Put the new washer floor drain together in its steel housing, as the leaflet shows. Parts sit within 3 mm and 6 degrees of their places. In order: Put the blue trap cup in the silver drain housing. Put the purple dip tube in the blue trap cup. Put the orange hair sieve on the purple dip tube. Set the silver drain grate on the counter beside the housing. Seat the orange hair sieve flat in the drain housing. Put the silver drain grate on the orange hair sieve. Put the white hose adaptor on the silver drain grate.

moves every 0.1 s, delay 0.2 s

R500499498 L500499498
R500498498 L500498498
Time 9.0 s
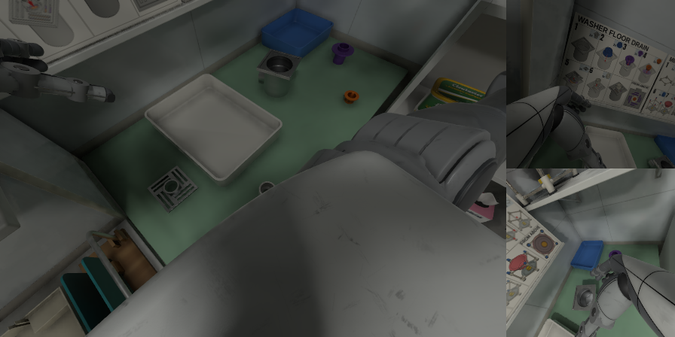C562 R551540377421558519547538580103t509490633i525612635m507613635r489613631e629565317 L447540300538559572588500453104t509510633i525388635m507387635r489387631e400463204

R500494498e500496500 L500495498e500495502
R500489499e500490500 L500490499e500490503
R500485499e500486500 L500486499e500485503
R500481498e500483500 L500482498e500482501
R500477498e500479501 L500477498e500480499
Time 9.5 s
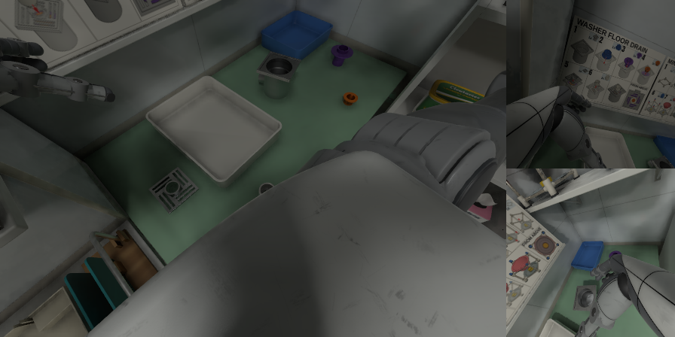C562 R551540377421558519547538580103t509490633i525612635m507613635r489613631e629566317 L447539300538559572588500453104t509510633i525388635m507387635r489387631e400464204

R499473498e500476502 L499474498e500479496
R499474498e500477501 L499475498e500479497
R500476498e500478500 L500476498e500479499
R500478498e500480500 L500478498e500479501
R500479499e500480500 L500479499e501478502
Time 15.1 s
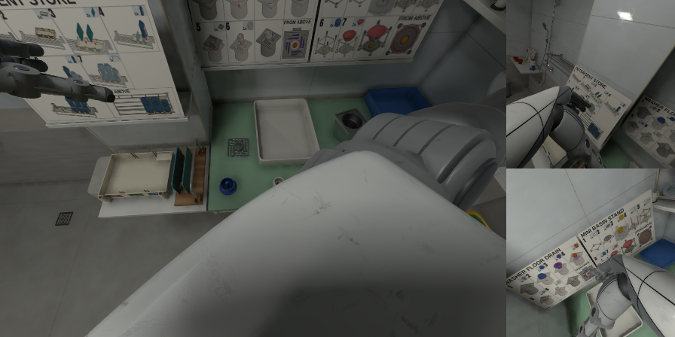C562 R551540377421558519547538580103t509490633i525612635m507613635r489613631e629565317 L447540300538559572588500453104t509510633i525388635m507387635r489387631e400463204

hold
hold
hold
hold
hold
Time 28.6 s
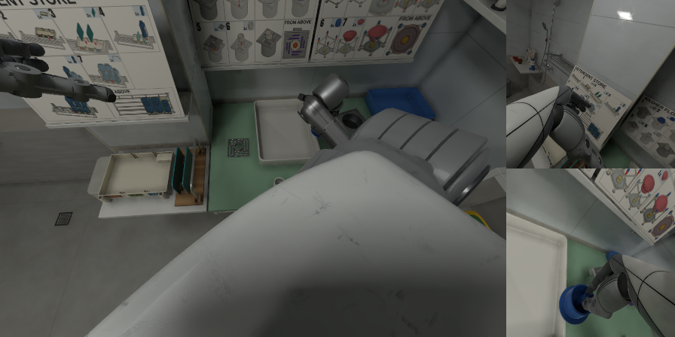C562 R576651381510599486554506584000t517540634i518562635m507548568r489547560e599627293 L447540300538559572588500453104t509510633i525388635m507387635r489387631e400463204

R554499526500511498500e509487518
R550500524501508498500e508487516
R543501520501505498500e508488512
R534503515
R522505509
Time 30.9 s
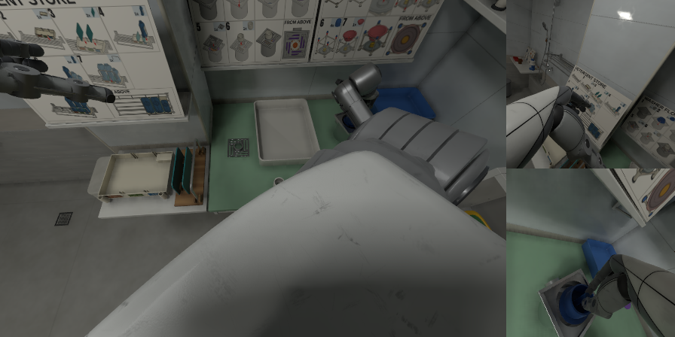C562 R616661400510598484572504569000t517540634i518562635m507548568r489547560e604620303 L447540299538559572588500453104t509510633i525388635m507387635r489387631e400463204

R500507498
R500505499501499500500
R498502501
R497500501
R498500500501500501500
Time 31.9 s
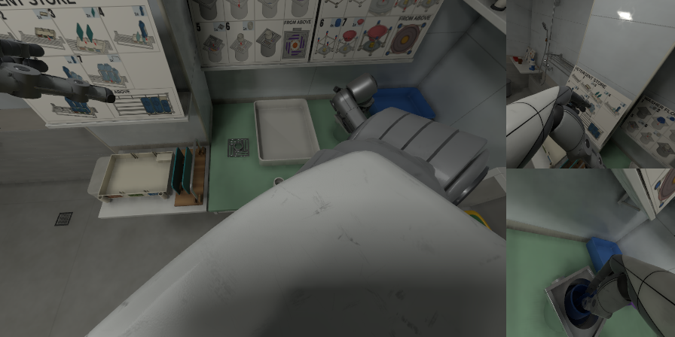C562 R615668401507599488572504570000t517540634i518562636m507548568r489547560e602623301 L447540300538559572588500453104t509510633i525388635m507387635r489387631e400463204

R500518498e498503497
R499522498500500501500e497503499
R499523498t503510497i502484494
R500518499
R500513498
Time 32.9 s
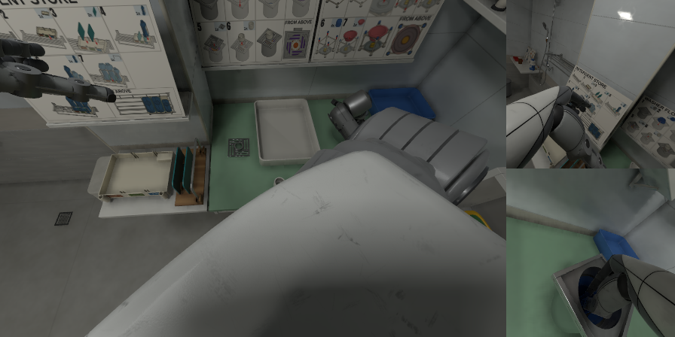C562 R616683400503600491571504570000t517540634i517562635m507548568r489547559e599626298 L447540300538559572588500453104t509510633i525388635m507387635r489387631e401463204

hold
hold
Rt503510497i502490497
R500499499500500501500t501503499i501497499
Rt500499500i500501500
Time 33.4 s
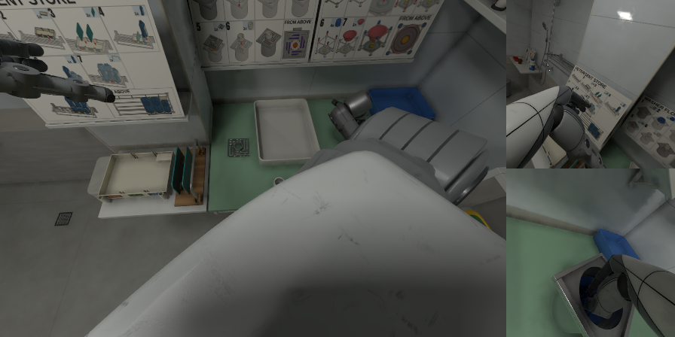C562 R616683400503600491571504570000t517540634i517562635m507548568r489547560e599626298 L447540299538559572588500453104t509510633i525388635m507387635r489387631e400463204

hold
Rt500499500
Rt500499500i500501500
Rt499497500i499503500
Rt499496500i499504500
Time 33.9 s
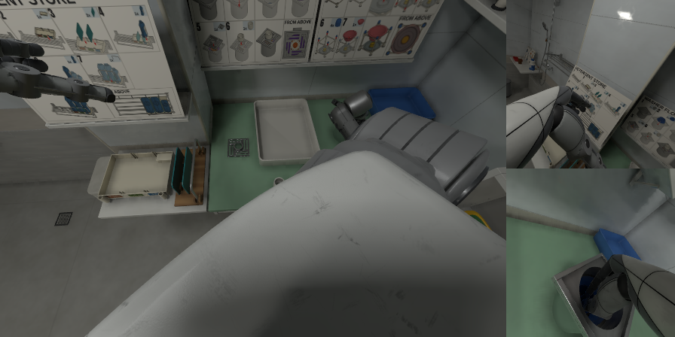C562 R616683400502600491571505570002t516538635i517563636m507548568r489547560e599626298 L447540300538559572588500453104t509510633i525388635m507387635r489387631e400463204

Rt499498500
hold
Ri500503500
hold
R501497500
R500493500i499502500
R500486499t500498500i499503500m500500501r500499501
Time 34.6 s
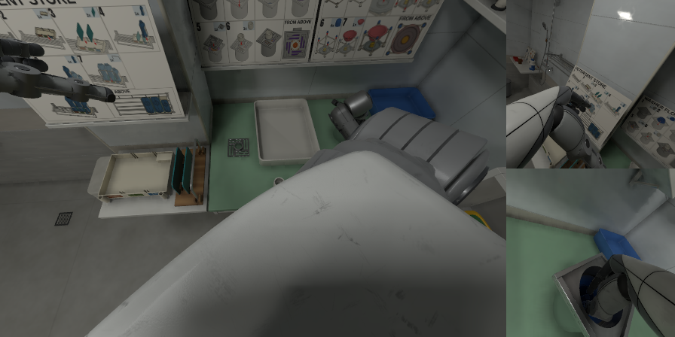C562 R616683400502600491571505570006t516535635i517566635m507548568r489547560e599626298 L447540300538559572588500453104t509510633i525388635m507387635r489387631e400463204

R500477499t499495500i499507500m500498504r500498505
R500469499t499492500i499512500m500499508r500499505
R500465499t499490499i500511500m500499505r500499506
R501466498t498489499i500509500m500500503r500499506e511490504
R503474498t498490499i500507500m500500505
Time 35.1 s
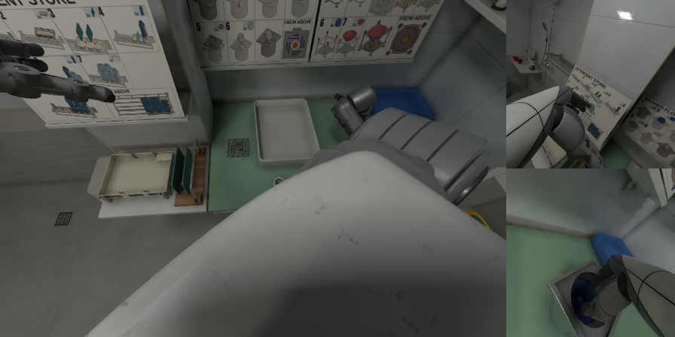C562 R616674400502600491571505570013t515530635i516573635m507547572r489545564e601625298 L447540300538559572588500453104t509510633i525388635m507387635r489387631e400463204

R507481497t499493500i500504500r500499504
R517488495500501500500m499500505r500499502
R527492493
R539496490501502500500m500500501
R548498488502504500500
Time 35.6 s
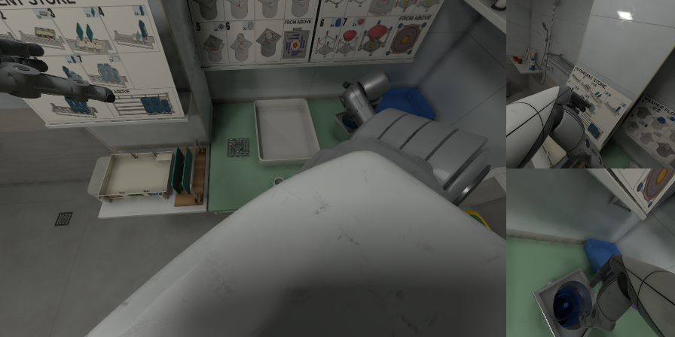C562 R620662399502600491572505569032t513517634i516584635m507547579r489544571e606620298 L447540300538559572588500453104t509510633i525388635m507387635r489387631e400463204

R554500486503505500500
R557502485503505500500
R559504485503506500500e513488493
R559505485503506499500e512488496
R559505485503506499500e510489500
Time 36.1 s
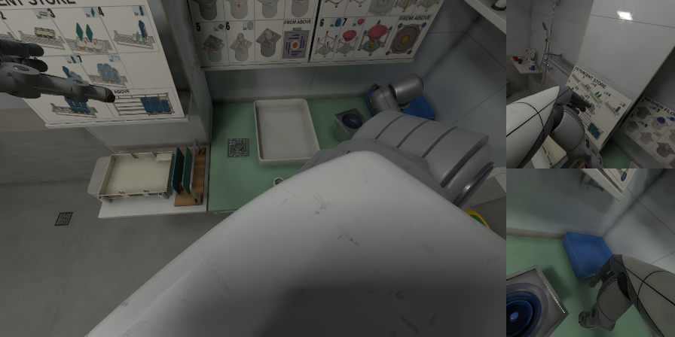C562 R646662394500600494576504564032t513517634i516584635m507547580r489543571e612616292 L447540300538559572588500453104t509510633i525388635m507387635r489387631e400463204

R558506486503506499500e509489504
R556507486503506499500e508488508
R552507486503504499500
R545507488502503499500
R536506490
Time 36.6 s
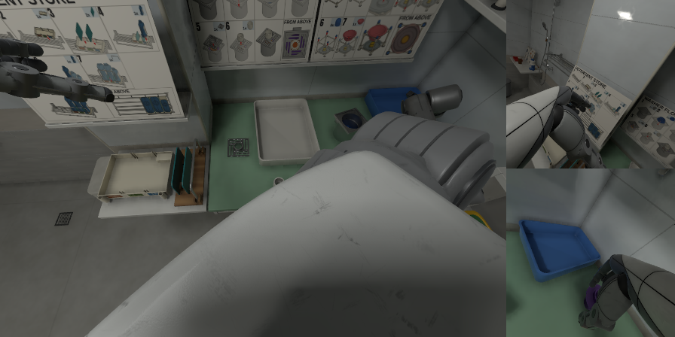C562 R677666387499600498583501556032t513517634i516584635m507547580r489543571e618608293 L447540300538559572588500453104t509510633i525388635m507387635r489387631e399463203

R525505493
R515505495
R506502497
R502500498
hold
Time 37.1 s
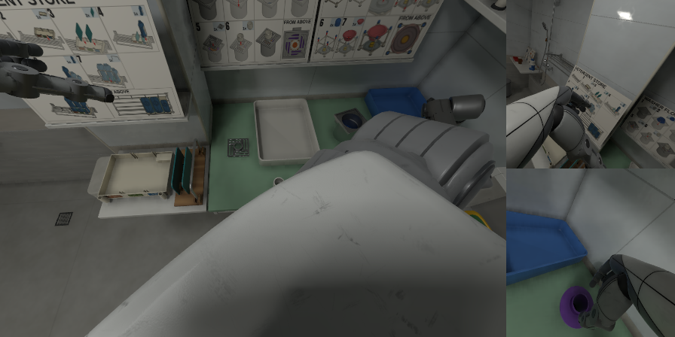C562 R694669383500600500584500554032t513517634i516584635m507547580r489543571e620603300 L446540300538559572588500453104t509510633i525388635m507387635r489387631e399463203

hold
hold
R501505499
R503512499
R503515500
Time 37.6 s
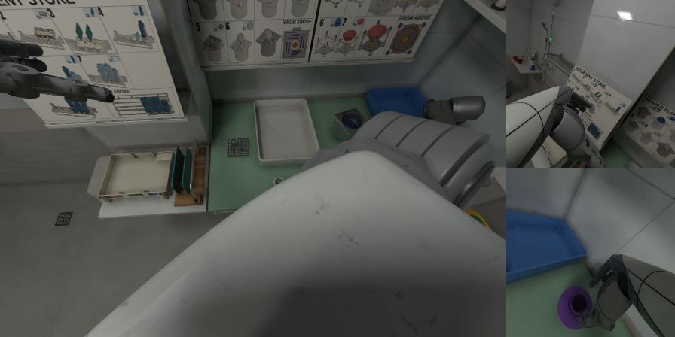C562 R695670383500600500584500554032t513517634i516584635m507547580r489543571e620603301 L446540300538559572588500453104t509510633i525388635m507387635r489387631e399463203

R502516500
R501514499
R500511498
R499506498
R500503498t500501500i500499500
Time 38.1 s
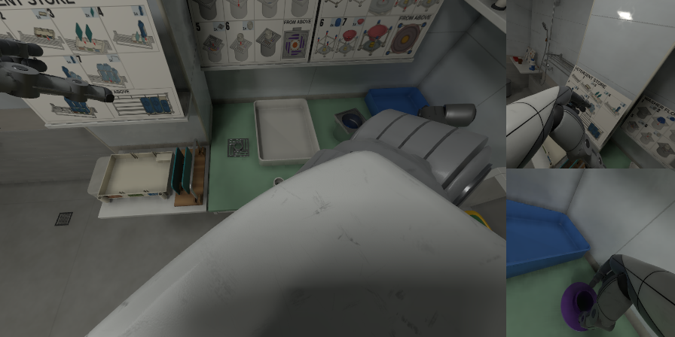C562 R697678383500600500584500554032t513517634i516584635m507547580r489543571e616604308 L446540300538559572588500453104t509510633i525388635m507387635r489387631e399463203

Rt501505500i500495500
R499500499
Ri500495500
Rt500503500i500496500
Rt500502500
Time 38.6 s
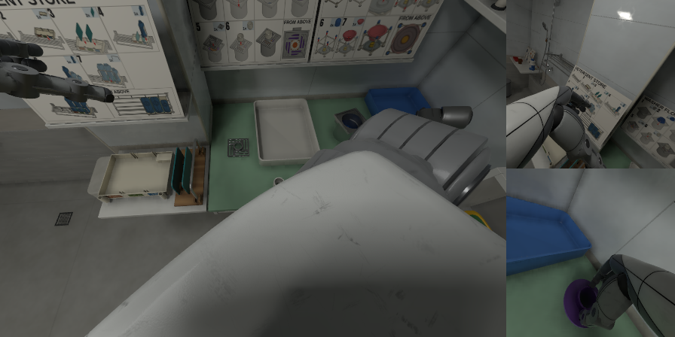C562 R697681384500600500584500554027t514520634i516580635m507547580r489543571e615604310 L446540300538559572588500453104t509510633i525388635m507387635r489387631e399463203

Rt500507499i501493499m500500497r500500498
Rt501512498i502488498r500500497
Rt501512498m500500496r500500497
Rt501513498i501487498m500500497r500500497
Rt501513498m500500497r500500497
Rt501513498m500500497r500500497
Rt501513497m500500497r500501497
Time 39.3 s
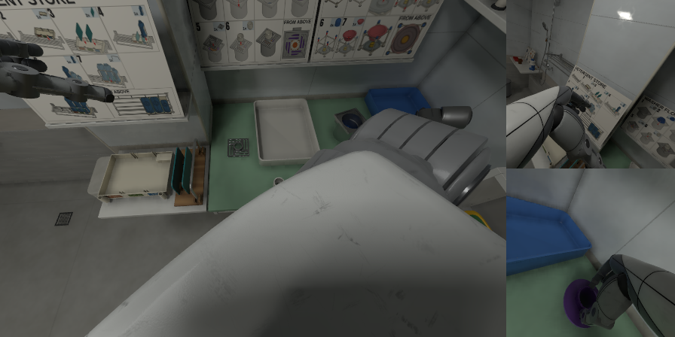C562 R697681384500600500584500554024t514522634i517578635m507547576r489544567e615604310 L446540300538559572588500453104t509510633i525388635m507387635r489387631e399463203

R499498498t501513497m500500497r500501497
R497495499t501513497m500500497r500501497
R493489500t501513498i502487497m500500497r500501497
R485484501t501513498m500501497
R477480502t501513498r500501499
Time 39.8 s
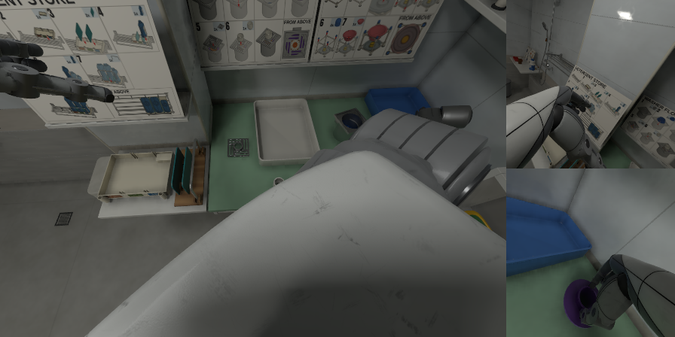C562 R696680384500600500584500554024t514522634i516578636m507547571r489545562e615604309 L446540300538559572588500453104t509510633i525388635m507387635r489387631e399463203

R467475505500500500500t501514498m500501498r500501499
R459473507499500500500t501514498m500501499
R453472508498500500500t501514498
R450472510498500499500t501514498
R447473511498500499500t501513498
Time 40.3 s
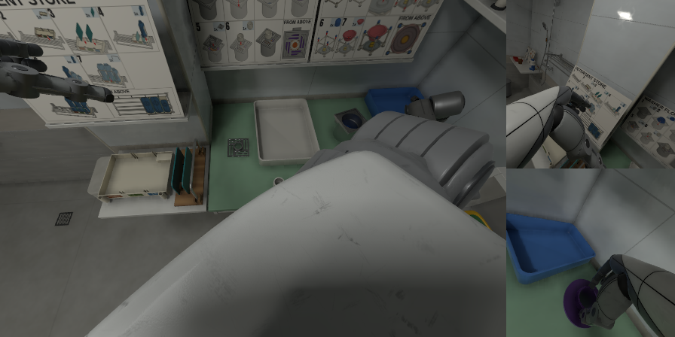C562 R679668387502600499585499553025t514522634i517578635m507548568r489546560e617609295 L446540300538559572588500453104t509510633i525388635m507387635r489387631e399463204

R446473511497500500500t501513498
R446475510497500500500t501514497e494504508
R445476510497500500500t501514497e493503512
R444477511497499500500t501514497e491504516
R445479511497499500500t501513498e488505520
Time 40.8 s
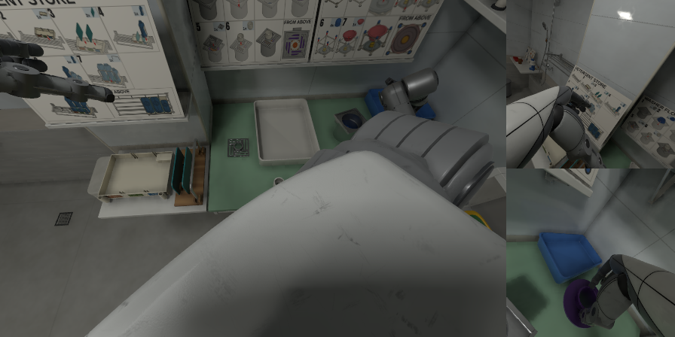C562 R651654392505600496585498553025t514522634i517578635m507549568r489546560e614614293 L447540300538559572588500453104t509510633i525388635m507387635r489387631e400463204

R447483511497500500500e486506522
R451488510e486506521
R459495508
R468501505
R480507503
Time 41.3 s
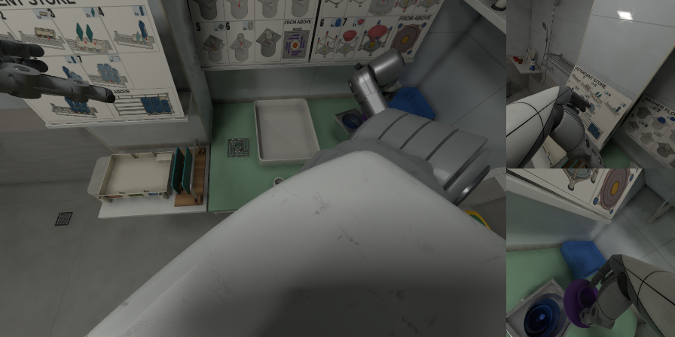C562 R624645398506600493585499553025t514522634i517578635m507549568r489546560e608617301 L447540300538559572588500453104t509510633i525388635m507387635r489387631e400463204

R490509501
R496506500
hold
hold
R500498498
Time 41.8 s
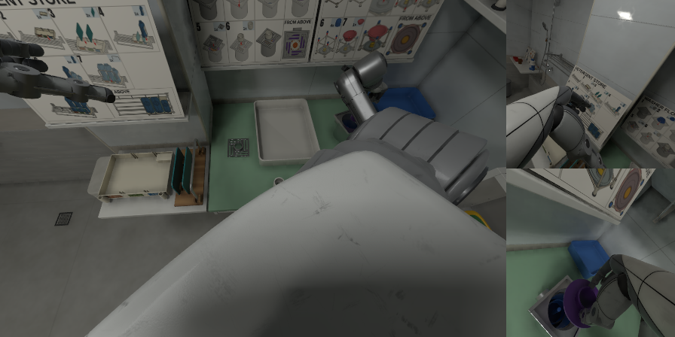C562 R616649400506600492585500553025t514522634i517578635m507549568r489546560e603620304 L447540299538559572588500453104t509510633i525388635m507387635r489387631e400463204

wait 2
R500507499
R500516499
R500521499
R501523499
R500522499
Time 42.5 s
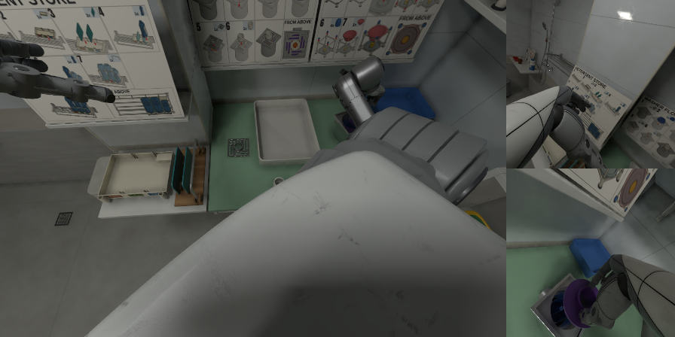C562 R616654400505600492585500553025t514522634i517578635m507549568r489546560e602621304 L447540299538559572588500453104t509510633i525388635m507387635r489387631e400463204

R499520498e498503497
R500515498
R500510499
R500507499
R500504499
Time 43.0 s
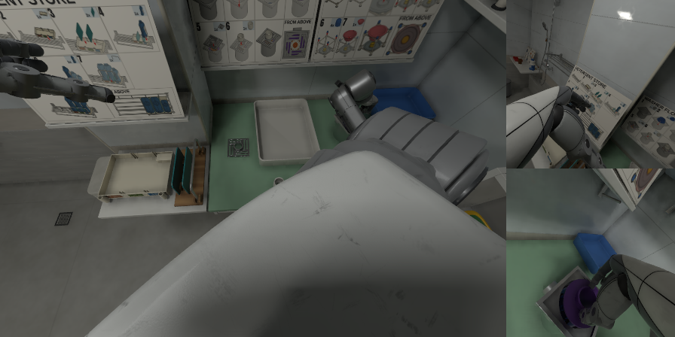C562 R616665400505600492585500553025t514522634i517578635m507549568r489546560e600623302 L447540299538559572588500453104t509510633i525388635m507387635r489387631e400463203

R499501500
R498500502
R498501501501500500500
R499501499502500501500
R500503498503500502500
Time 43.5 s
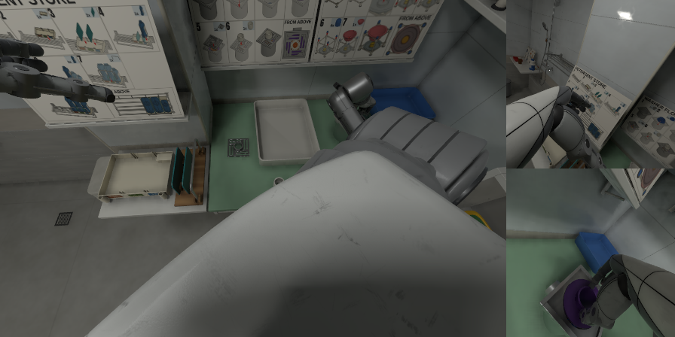C562 R615667401505600492585500553025t514522634i517578635m507549568r489546560e599624302 L447540299538559572588500453104t509510633i525388635m507387635r489387631e400463203

R501505497504500503500
R501507497505500503500
R501508497505500502500
R501511497503500502500
R500513498
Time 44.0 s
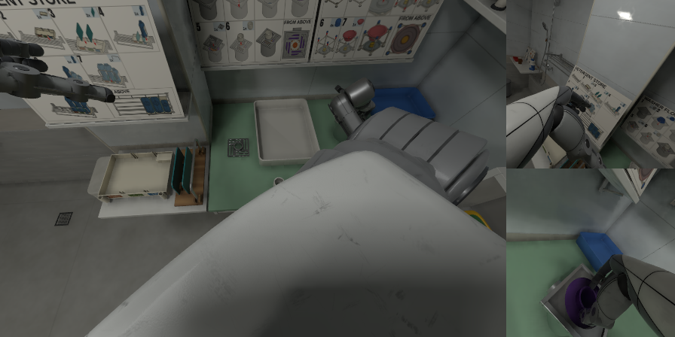C562 R616670400501600498585500553025t514522634i517578635m507549568r489546560e599626299 L447540300538559572588500453104t509510633i525388635m507387635r489387631e400463204

R499514499
R499516500500500500500t501514498
R499517500t501513498
Rt501514498
Rt501514498
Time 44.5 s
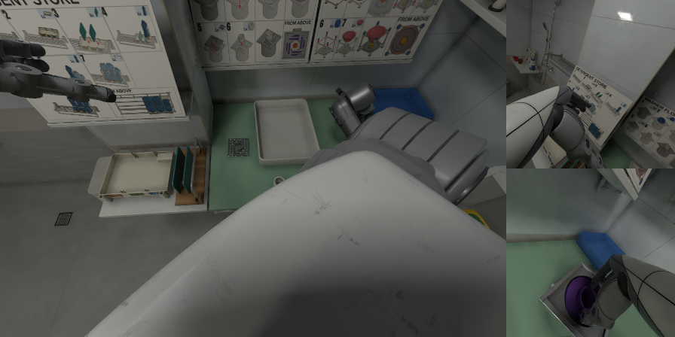C562 R617672402500600501585499553025t514521634i516578635m507549568r489546560e599627300 L447540300538558572588500453104t509510633i525388635m507387635r489387631e401463206

Rt501514498
Rt501514498
Rt501514498
Rt501514498
Rt501514498
Rt501514498
Rt501514498
Rt501514498
R498512502t501514498
R499507502t501514498
R500503501500500500500t501513498
